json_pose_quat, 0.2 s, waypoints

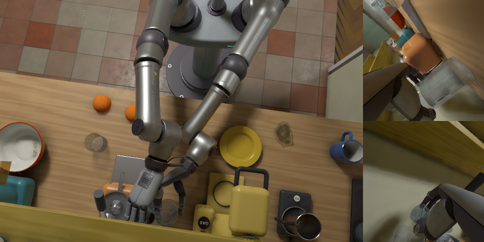R 844 -226 240, 73 4 -68, 60 -53 60, 42, tips 17 22 137, 25 80 138, 5 81 138, -14 77 134. L 840 -183 119, 100 0 6, 0 100 0, 69, tips 17 -11 137, 27 -96 139, 5 -97 138, -16 -93 134. Camera 709 -143 1099, -17 0 -99, -3 100 0
{"right": {"position": [0.844, -0.226, 0.240], "rotation": [0.175, 0.798, 0.453, 0.357], "gripper": 0.042, "thumb": [0.017, 0.022, 0.137], "index": [0.025, 0.080, 0.138], "middle": [0.005, 0.081, 0.138], "ring": [-0.014, 0.077, 0.134]}, "left": {"position": [0.840, -0.183, 0.119], "rotation": [0.728, -0.001, 0.686, 0.002], "gripper": 0.069, "thumb": [0.017, -0.011, 0.137], "index": [0.027, -0.096, 0.139], "middle": [0.005, -0.097, 0.138], "ring": [-0.016, -0.093, 0.134]}}

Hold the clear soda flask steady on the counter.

{"right": {"gripper": 0.027, "thumb": [0.017, 0.039, 0.134], "index": [0.024, 0.072, 0.137], "middle": [0.005, 0.075, 0.137], "ring": [-0.014, 0.075, 0.133]}, "left": {"gripper": 0.054, "thumb": [0.018, -0.025, 0.136], "index": [0.026, -0.088, 0.139], "middle": [0.005, -0.093, 0.137], "ring": [-0.016, -0.092, 0.134]}}
